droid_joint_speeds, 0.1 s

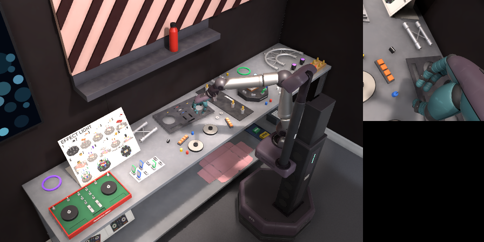R joints -19 13 23 89 -6 42 1, 465 345 204, 0 0 -100, 75 66 0, 20, tips 15 29 124, 24 64 125, 6 64 125, -10 40 66, -21 39 60. Torso joints 443. Base. Camera -722 1470 1588, 58 -47 -67, -64 -77 -1

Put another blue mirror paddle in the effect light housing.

[0.00, 0.00, 0.00, 0.00, 0.00, 0.00, 0.00, 0.79, 0.000, 0.000, 0.000, 0.000, 0.000, 0.000, 0.000, 0.000, 0.000, 0.000, 0.000, 0.000, 0.000, 0.000, 0.000, 0.000, -0.007, 0.318, 0.00]
